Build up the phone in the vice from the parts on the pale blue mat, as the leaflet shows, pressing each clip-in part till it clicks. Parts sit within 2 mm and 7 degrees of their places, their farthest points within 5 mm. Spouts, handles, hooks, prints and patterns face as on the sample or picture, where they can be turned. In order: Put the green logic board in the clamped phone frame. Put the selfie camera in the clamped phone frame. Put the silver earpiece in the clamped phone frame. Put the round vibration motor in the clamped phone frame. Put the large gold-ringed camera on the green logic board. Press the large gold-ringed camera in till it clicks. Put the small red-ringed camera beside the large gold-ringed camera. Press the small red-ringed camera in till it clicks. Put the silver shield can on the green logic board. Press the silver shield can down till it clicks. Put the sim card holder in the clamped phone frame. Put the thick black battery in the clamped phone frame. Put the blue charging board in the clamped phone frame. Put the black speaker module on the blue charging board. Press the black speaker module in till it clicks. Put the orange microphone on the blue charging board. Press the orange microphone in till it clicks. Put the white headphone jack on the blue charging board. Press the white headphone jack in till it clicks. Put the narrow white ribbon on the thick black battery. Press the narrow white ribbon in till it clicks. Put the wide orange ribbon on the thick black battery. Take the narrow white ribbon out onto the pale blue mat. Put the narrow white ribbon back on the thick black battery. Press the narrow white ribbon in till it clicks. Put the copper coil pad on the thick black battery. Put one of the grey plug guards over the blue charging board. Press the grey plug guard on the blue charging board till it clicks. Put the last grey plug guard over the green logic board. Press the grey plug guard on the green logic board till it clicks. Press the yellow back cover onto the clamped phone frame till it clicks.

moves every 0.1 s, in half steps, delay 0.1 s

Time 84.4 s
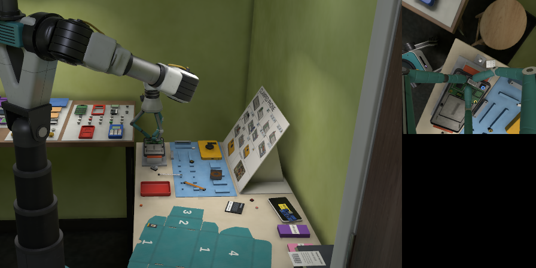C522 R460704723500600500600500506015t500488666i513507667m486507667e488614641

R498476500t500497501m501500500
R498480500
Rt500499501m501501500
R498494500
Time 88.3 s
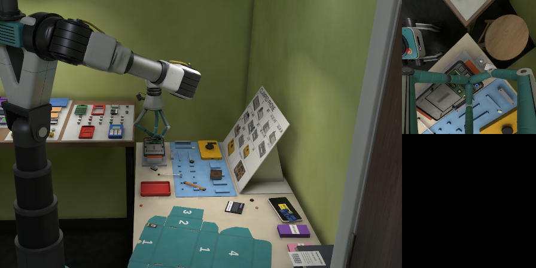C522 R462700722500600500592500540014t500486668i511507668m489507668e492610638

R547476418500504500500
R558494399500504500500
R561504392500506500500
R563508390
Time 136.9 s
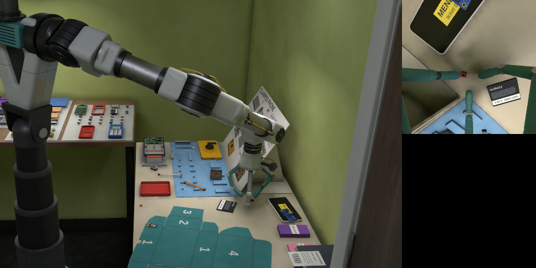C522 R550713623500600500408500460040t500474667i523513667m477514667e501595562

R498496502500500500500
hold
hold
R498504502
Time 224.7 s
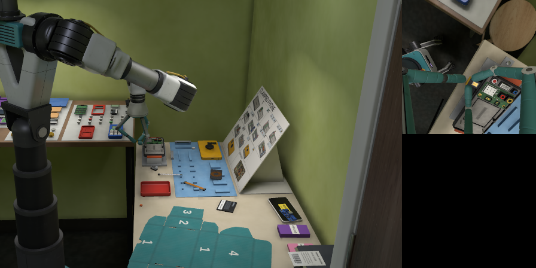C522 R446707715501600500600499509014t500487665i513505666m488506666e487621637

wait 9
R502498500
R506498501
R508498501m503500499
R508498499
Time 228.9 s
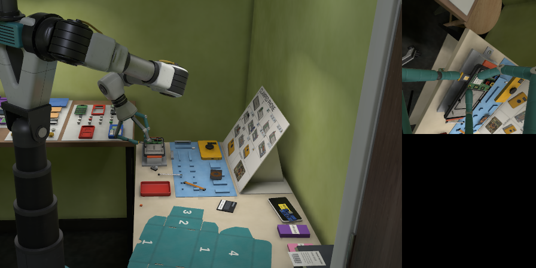C522 R455704716547588505588453509038t500474668i521513668m478513668e481614652

R520498501
R520498501t500503499
R520498501
R518498503t500504499
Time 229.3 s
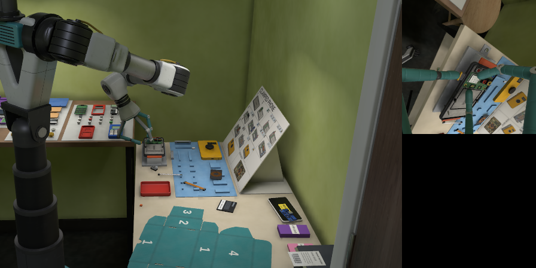C522 R458704716547588505588453509038t500474668i521512668m478513668e482613651

R516498502
hold
R508498499t500504499
Rt500505499
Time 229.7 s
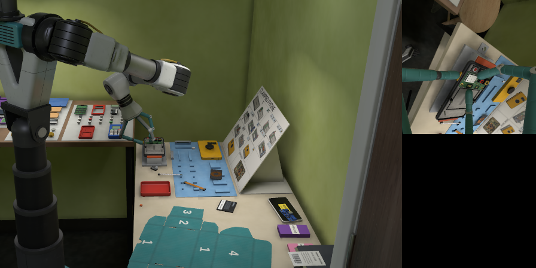C522 R459704717547588505588453509038t500473668i521512668m478513668e483613650

Rt500506498
hold
Rt500507498
R498500500t500507498
R492498499500502500500
R484486498499502504500t500507498
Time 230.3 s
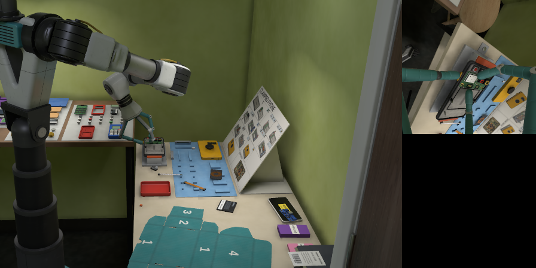C522 R459704717547588505588453509037t500476668i521512668m478513668e482613650

R480472497499500510500t500506498
R484458498499500522500
R492452497497500534500t500497501
R498448500496500540500t500495502
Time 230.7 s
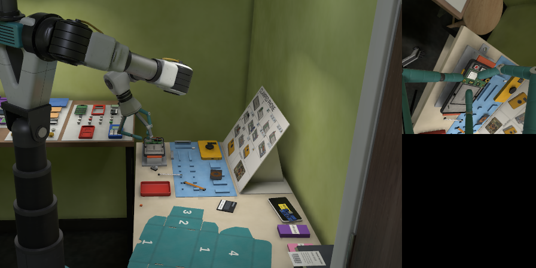C522 R456699716536593504593463509033t500481666i521512668m478513668e486611647

R500448500496500542500t500495501
R500448502496500542500
R500450502496500540500
R500458500497500532500
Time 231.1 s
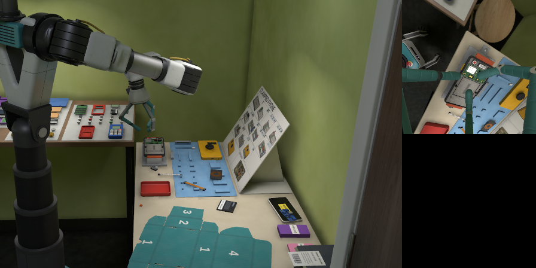C522 R455690716511599501599488509037t500476667i521512668m478513668e492608640

R500468500498500524500
R498482500500500514500
hold
hold
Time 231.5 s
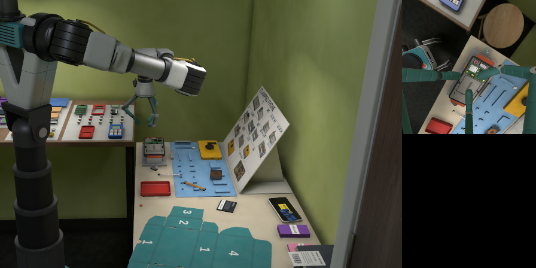C522 R454686716500600500600500510037t500476667i521512668m478513668e494607637

hold
Rt500500501
Rt500491511i507504510m494503510
Rt500469525i525515525m475514525
Rt500445529i547527530m453527530
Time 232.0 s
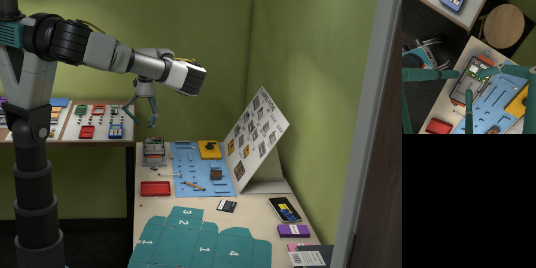C522 R454687716500600500600500510063t500461682i532519682m468518682e494607637

Rt500448518i550529518m450529518
hold
Rt500485499i513508499m487508499
hold
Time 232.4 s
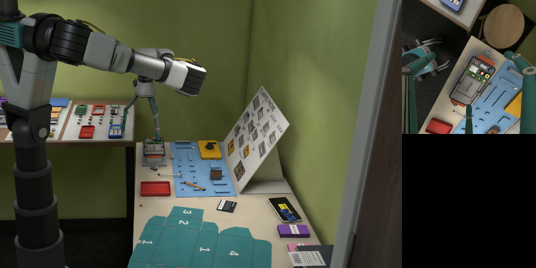C522 R454687716500600500600500510175t500408700i583548699m418548700e494607637

hold
R503498492t500504500i497498500m503498500
R509500481t500510500i492495500m508495500
R521502465500502500500t500513500i489494500m510494500
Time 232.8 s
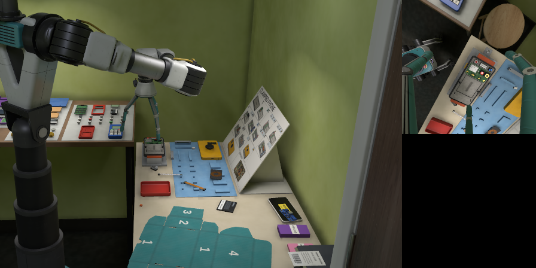C522 R455687715500600500600500509169t500410699i579546700m421546700e495607635

R532504450500504500500t500512500i490494500m510494500
R545506432500508500500t500513500i490494500m510494500
R553508417500510500500t500513500i490494500m510494500
R561510406500510500500t500513500i490494500m510494500
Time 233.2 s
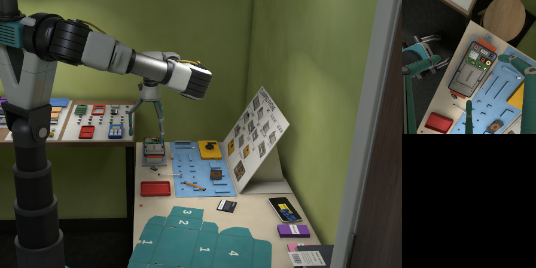C522 R463688704500600501600500505135t500428699i565537699m435537700e500606623

R565510401498510500500t500513500i489494500m510494500
R568510399498510500500t500513500i489494500m510494500
R568510399498512500500t500513500i489494500m510494500
R568510399500512500500t500512500i489494500m510494500
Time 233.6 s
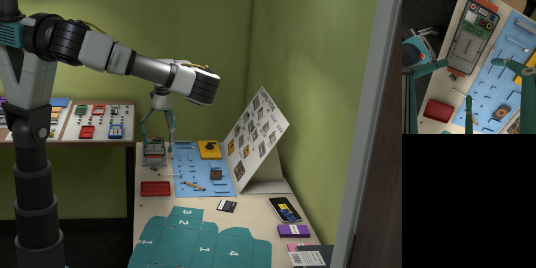C522 R475690686500600500600500499102t500445699i551529699m448530700e505603603

R566510399500512500500t500505500i490494500m510494500
R566510399500512500500t500504500i496497500m504498500
R566510399498512500500i497498500m504498500
R568510399498510500500t500505500i495497500m505497500
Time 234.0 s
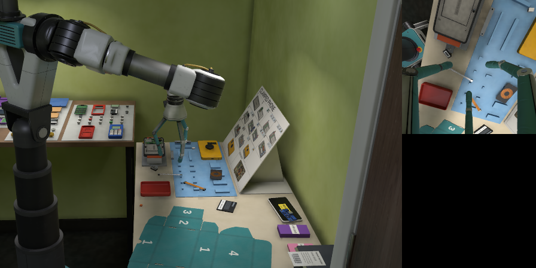C522 R488693668500600500600500491084t500453699i542524699m457525700e506598583

R568510399500510500500t500512498i484491498m516491498
R568510399500510500500t500501500i498499500m502499500
R568510397500512500500t500495501i505503501m496502501
R568510399500512500500
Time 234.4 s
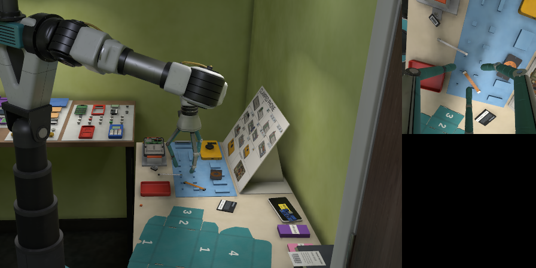C522 R500695649500600500599500485074t500456699i537521699m462522700e503591566

R568510399500512500500m497502500
R568510399500512500500
R568510399500510500500
R567510403500510498500
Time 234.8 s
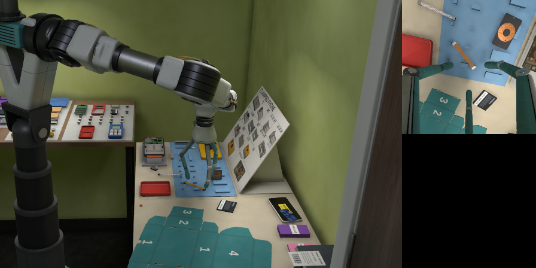C522 R513697631500600500597501478080t500454700i540523700m459523700e499583553

R562512408500510498500
R550518423500510500500
R539524439498508500500
R524526463
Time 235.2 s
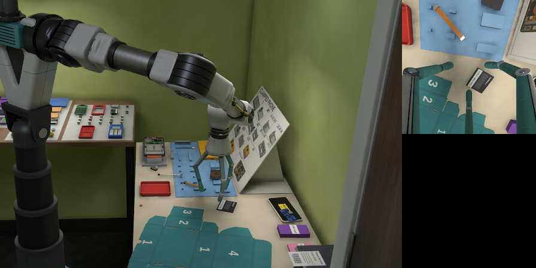C522 R523701616500600500596501472080t500454700i540523700m459524700e496578547

R511524481
R499516494
hold
hold
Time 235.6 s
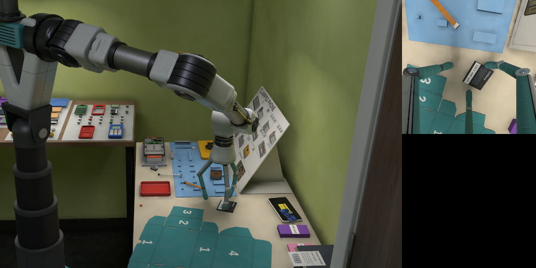C522 R525704614500600500596500471080t500454700i540523700m459524700e496579548

hold
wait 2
R498500502
R498504502
R500510502
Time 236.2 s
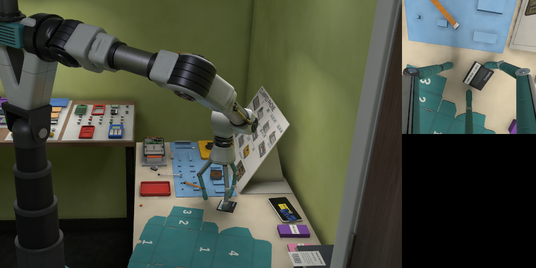C522 R525705614500600500596500471080t500454700i540523700m459524700e496579548

R498512500
R498512500
R496508499
hold
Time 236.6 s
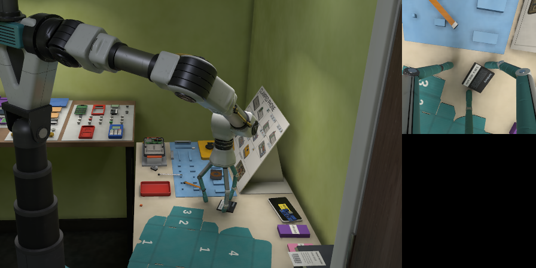C522 R525707614500600500596500471080t500454700i540523700m459524700e497580549

hold
R498500500
hold
Ri501500500
Rt500503500i498499500m502499500
R496496499t500509500i493496500m507496500
R496494501t500502500i497499500m502499500
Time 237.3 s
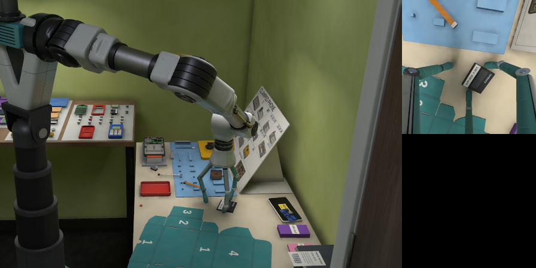C522 R525708614500600500596500471075t500457700i538522700m462522700e497580549

Rt500506499i491495499m509495499
Rt500509498i486493498m513493498
Rt500508498i489494498m511494498
Rt500506500i490495499m511495499
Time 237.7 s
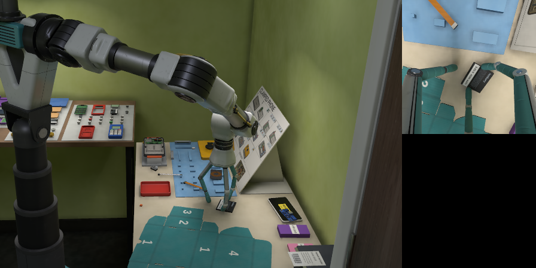C522 R525707614500600500596500471059t500467698i533517699m466517699e497580549

Rt500504500i489496498m512495498
R496498499t500504500i487495498m513495498
R496490499t500495501i498502500m503502500
R494478501502498500500i497503501m504503501
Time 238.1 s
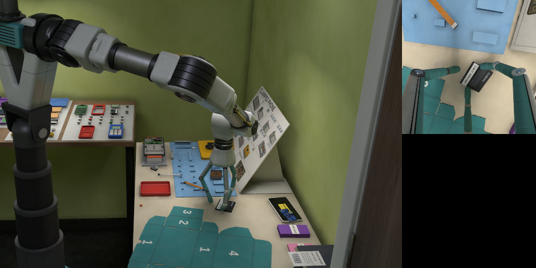C522 R525707614500600500596500471057t500470698i533515699m466516699e497580549

R486464514i497504501
R473456532500494500500i496502500m505501500
R455458558500492500500t500499500
R440466578500490500500i500499500m500499500
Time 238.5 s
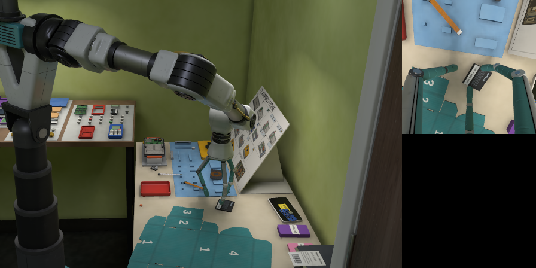C522 R522700619500600500597500474058t500465699i530520700m471519700e497579548

R428476590500490500500
R421480597500488500500m498499500
R420480599500488500500i501499500e524534558
R420480599500488500500e523538564
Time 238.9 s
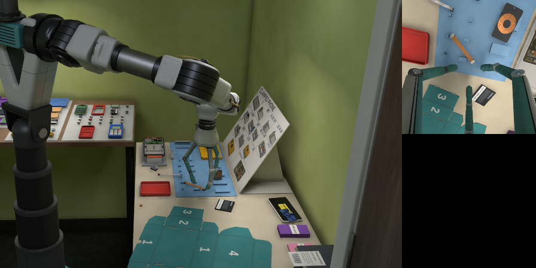C522 R508697636500600500598500481059t500464699i531518700m469518700e500585556

R420480601500488500500e523538574
R418484599500488500500e520542580
R420482599500488500500e518542584
R420482599500488500500
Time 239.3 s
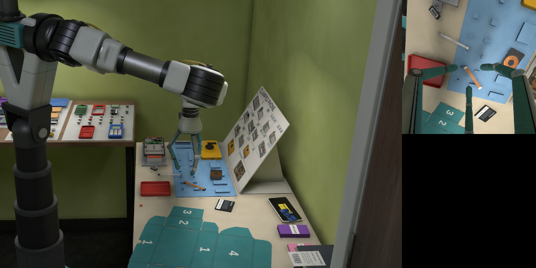C522 R495694654500600500599500488059t500464699i531518700m469518700e504592571

R420482601500488500500
R420482599500488500500
R420482599500488500500
R420482599500488500500
